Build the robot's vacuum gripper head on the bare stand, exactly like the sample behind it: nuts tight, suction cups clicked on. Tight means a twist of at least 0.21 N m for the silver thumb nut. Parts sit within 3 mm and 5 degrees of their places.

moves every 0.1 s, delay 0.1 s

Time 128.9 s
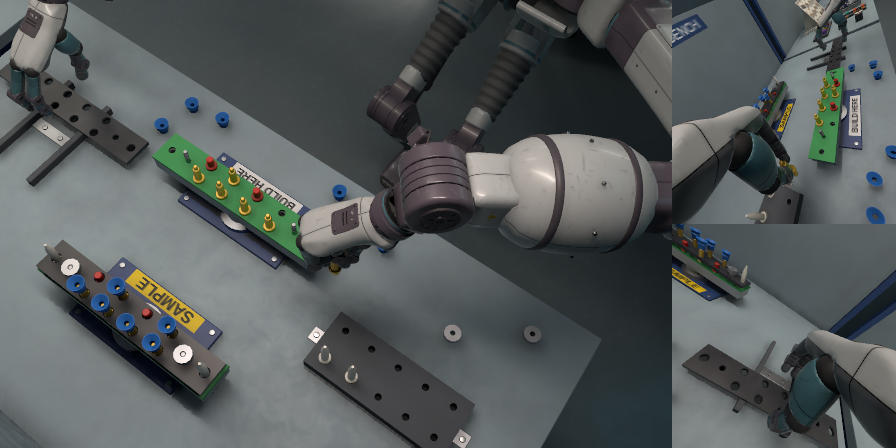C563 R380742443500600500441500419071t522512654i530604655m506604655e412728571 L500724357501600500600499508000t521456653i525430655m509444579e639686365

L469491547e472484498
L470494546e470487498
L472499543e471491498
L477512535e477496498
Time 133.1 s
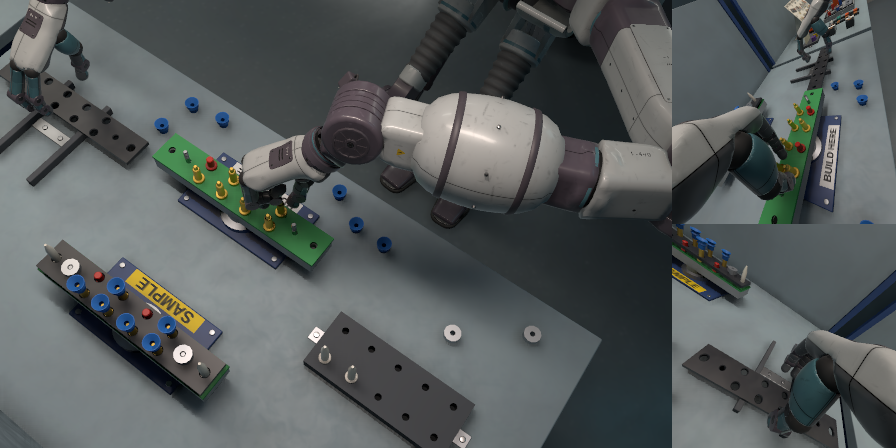C563 R380742443500600500441500419071t522512654i530604655m506604655e412727571 L480734384500600500600500508013t522465653i523419655m509446592e618683362

L511489468e512501501
L513497456
L516504452
L516505449
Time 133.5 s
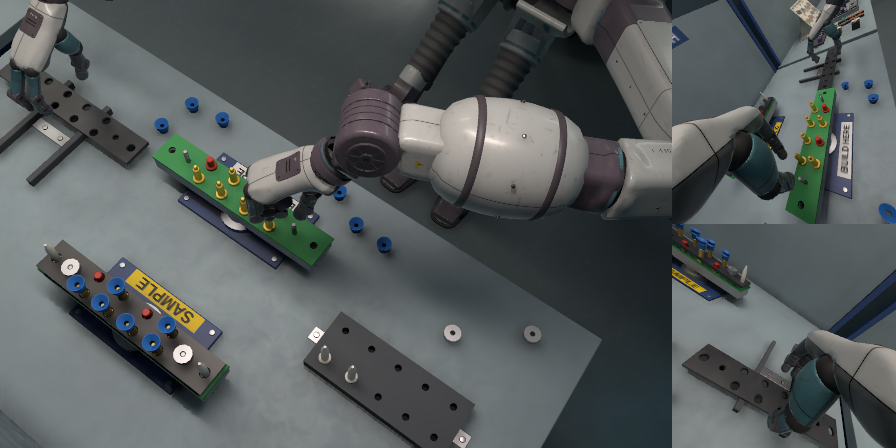C563 R380743443500600500441500419071t522512654i530604655m506604655e412728571 L483727372500600500600500508013t522465653i523419655m509445592e623682363

L516506450e512509500
L516506450e510507500
L517506450e508508500
L516506452e506508499
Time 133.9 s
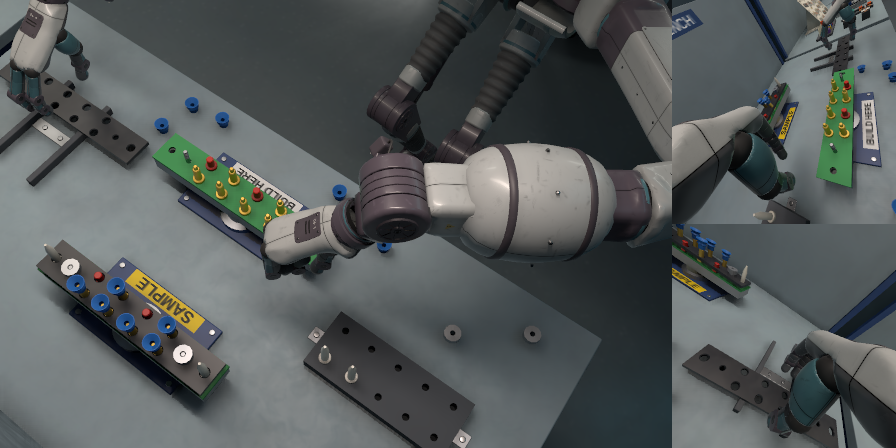C563 R380742443500600500441500419071t522512654i530604655m506604655e412728571 L490729351500600500600500508013t522465653i523419655m509445592e629687363

L515507454e503507499
L512509460
L510513468
L507515481
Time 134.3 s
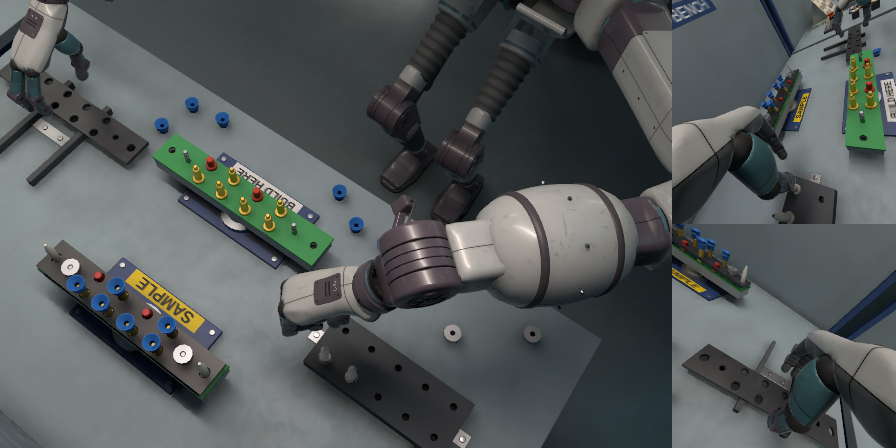C563 R380742443500600500441500419071t522512654i530604655m506604655e412728571 L496732332500600500600500508013t522465653i523419655m509445592e630690363

L503513491
L501509498
hold
hold
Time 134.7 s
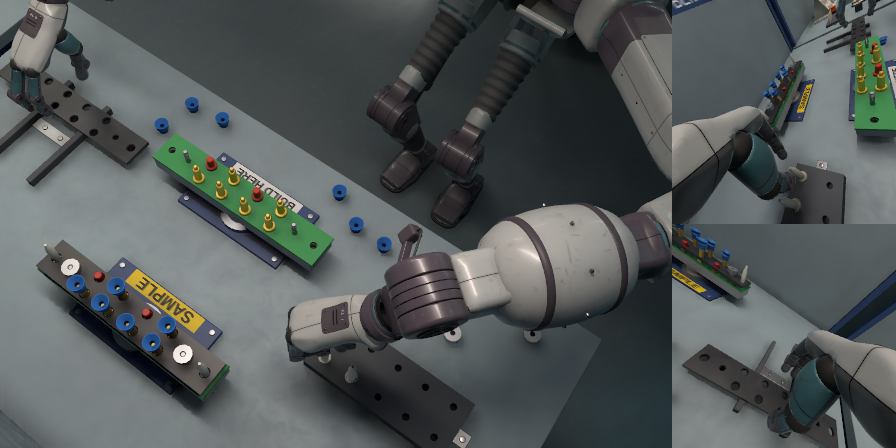C563 R380742443500600500441500419071t522512654i530604655m506604655e412728571 L498737326500600500600500509013t522465653i523419655m509445592e631693362

hold
hold
L499505501
L499511502500499499500
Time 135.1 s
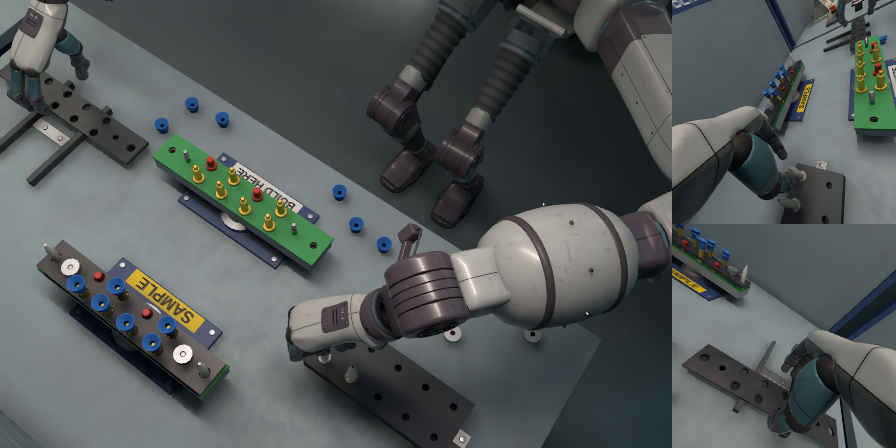C563 R380742443500600500441500419071t522512654i530604655m506604655e412728571 L498737326500600500600500509013t522465653i523419655m509445592e631693362

L500519501
L500524501t500499500i500502500e502505500
L501522500t500496500i501506500
L500514500
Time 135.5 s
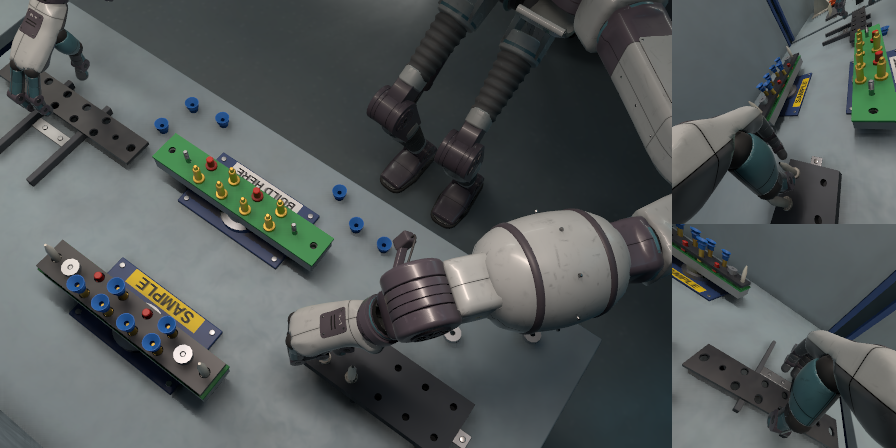C563 R380742443500600500441500419071t522512654i530604655m506604655e412728571 L498746327501600500600499510012t522465653i523420655m509445592e631695362

L500508500500501500500t500496500i501506500
Lt500496500i501506500
Li500505500
Lt499497500i500506500
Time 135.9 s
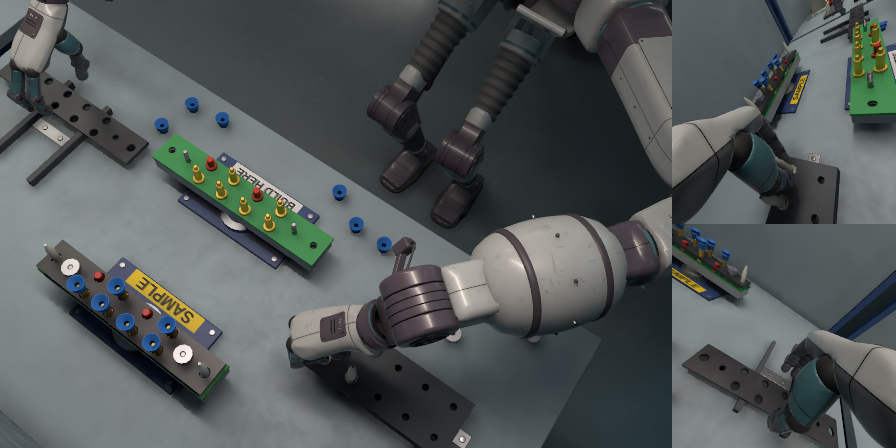C563 R380742443500600500441500419071t522512654i530604655m506604655e412728571 L498749327501600500600499509003t522460653i524427655m509445592e631697362

Lt499499500
Lt500496499i501506498m500500499
L500499500t502490497i502509496m500501496
L500494501t502486496i502513495
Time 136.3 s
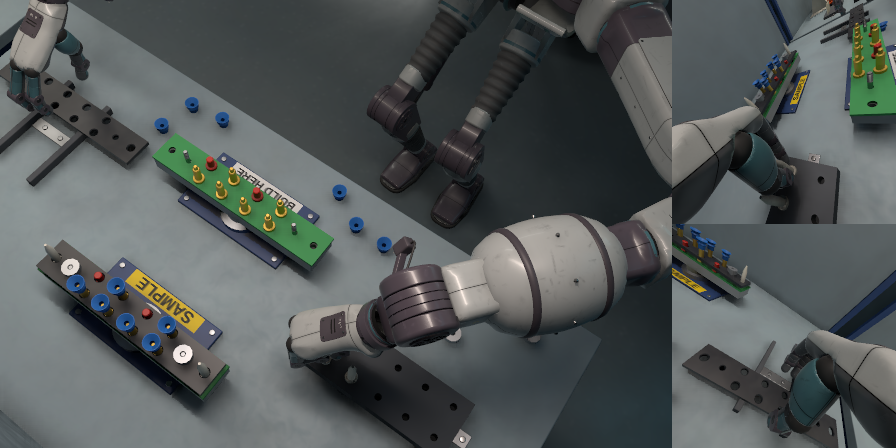C563 R380742443500600500441500419071t522512654i530604655m506604655e412728571 L498748327501600500600499509001t521459653i524431655m509445592e631697362

L499486502m500500496
L494475509t502486496i502514495m500500496
L487469518m500500496
L478472529m500500496e487482500
